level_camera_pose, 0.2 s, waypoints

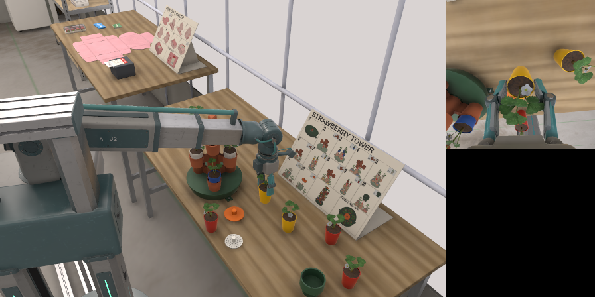R 136 912 1012, 0 100 -1, 44 -1 -90, 49. Base. Camera 1729, -1 59 81, 100 2 0
R534728503500600499544499410049 B500500500

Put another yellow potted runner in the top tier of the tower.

R534710503500600500543500410046
